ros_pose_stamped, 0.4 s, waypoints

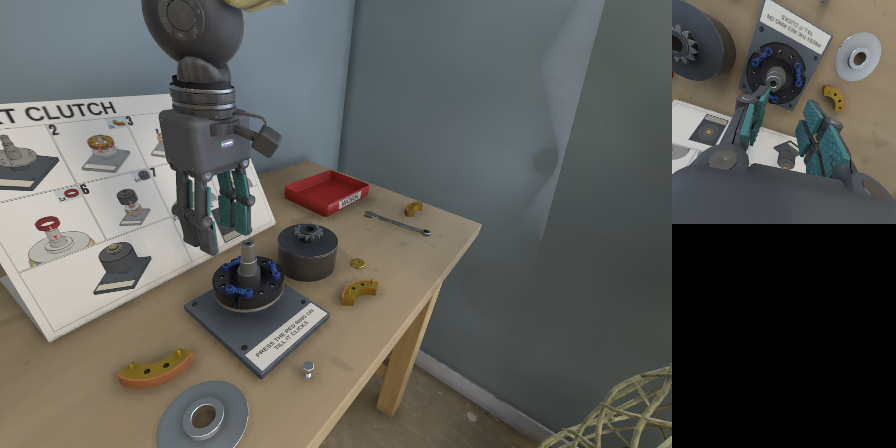R 871 -296 151, 0 0 -100, 64 77 0, 46. Camera 804 76 375, -20 -84 -50, -98 18 10
pose: {position: {x: 0.8712, y: -0.2957, z: 0.1512}, orientation: {x: -0.342, y: -0.940, z: 0.002, w: 0.001}}
gripper: {position: 0.0461}

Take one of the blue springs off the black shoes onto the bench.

pose: {position: {x: 0.8706, y: -0.3328, z: 0.1161}, orientation: {x: -0.406, y: -0.914, z: 0.004, w: 0.001}}
